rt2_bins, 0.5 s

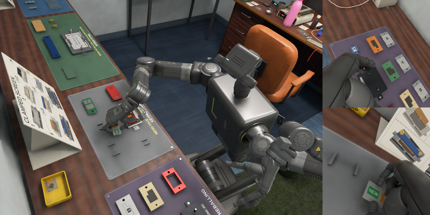R 567 -120 884, 0 0 -100, 100 2 0, 18, tips 17 23 107, 18 69 109, 6 44 65, -10 40 58, -21 40 53. L 307 323 1105, 68 -38 -63, -11 -90 42, 96, tips 15 12 123, 21 -106 124, 4 -106 125, -13 -107 122, -28 -104 102. Base. Camera 686 521 1746, -31 -61 -73, -94 33 11

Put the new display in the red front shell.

0 77 91 143 128 127 159 245 128 128 128 128 128 128 128 128 128 128 129 127 128 128 128 128 128 128 128 128 128 0 128 128 128 128 128 128 128 128 128 128 128 128 128 128 128 128 128 128
